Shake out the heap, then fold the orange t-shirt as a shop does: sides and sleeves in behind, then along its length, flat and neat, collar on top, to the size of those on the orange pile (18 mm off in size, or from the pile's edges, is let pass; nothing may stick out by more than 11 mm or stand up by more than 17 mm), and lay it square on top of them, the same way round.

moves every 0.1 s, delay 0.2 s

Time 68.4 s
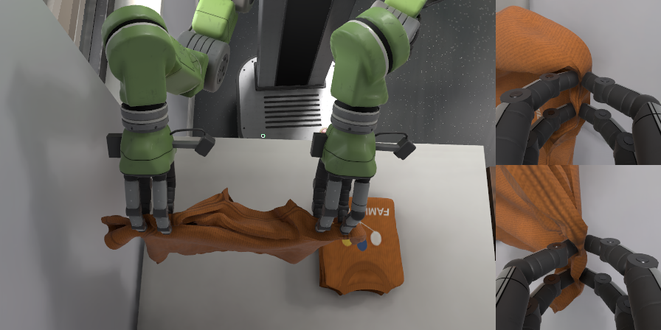C575 R464664276499564423501423436000t517495647i518511648m482506648r482491648e475693356 L529664277491564424504424435000t518509646i518493646m482492647r482507647e560684366

hold
hold
hold
hold
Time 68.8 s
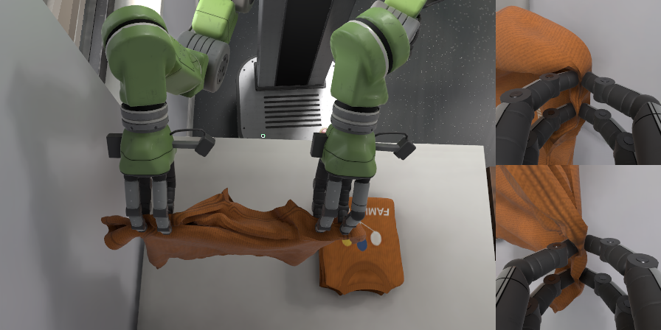C575 R464664276499564423501423436000t517495647i518511648m482506648r482491648e475693356 L529664277491564424504424435000t518509646i518493646m482492647r482507647e560684366

hold
hold
hold
hold
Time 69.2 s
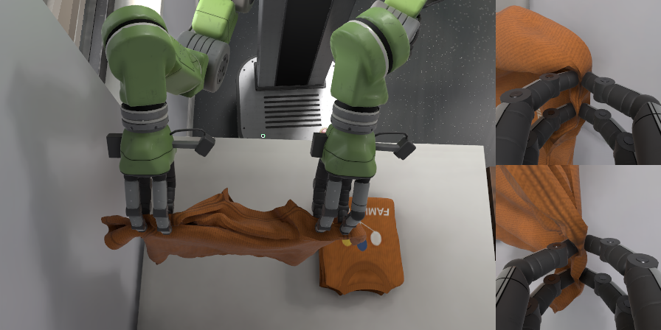C575 R464664276499564423501423436000t517495647i518511648m482506648r482491648e475693356 L529664277491564424504424435000t518509646i518493646m482492647r482507647e560684366

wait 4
R502499493500500501500 L502499492499500500500
R503499482500501503500 L503500480498500500500
R504500468499502504500 L504501467497500500500
R505502460498503505500 L505503458496501501500
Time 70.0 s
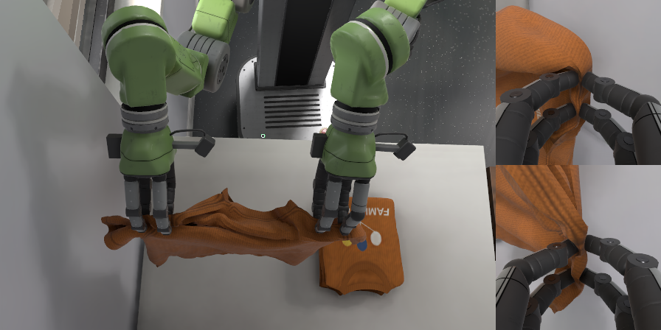C575 R464664275499564424501424436000t517495647i518511648m482506648r482491648e476693355 L529664275491564423504424436000t518509646i518493646m482492647r482507647e560684365

R505503456498504506500 L504504455495501501500
R505504457498504506500 L504505456494501501500
R504504459498503506500 L504505458494500500500
R503506460498502505500 L503507459494500501500
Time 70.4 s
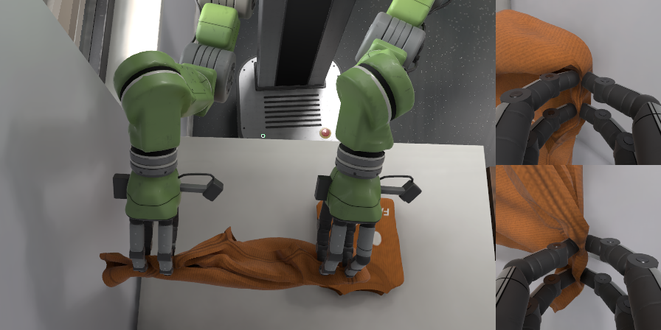C575 R465665259492564423504423436000t517495647i518511648m482506648r482491648e480690348 L531665259491561421504421439000t518509646i518493646m482492647r482507647e562682358

R501511457 L502512456494500501500
R500517454498501501500 L500518454494501501500
R499523455 L500524455494501501500
R499528462 L499529462494500501500
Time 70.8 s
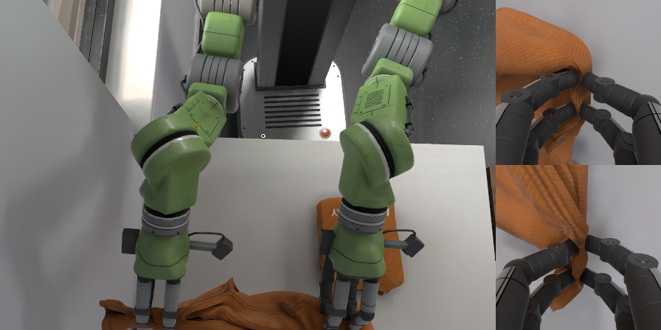C575 R467669241486562423507423437000t517495647i518511648m482506648r482491648e484686342 L532669240491555417504417445000t518509646i518493646m482492647r482507647e563678351

R500532476 L500533476495500501500
R501534491499500500500 L501535492
R501539504501500500500 L502539505
R501543512502500499500 L501543512501500500500
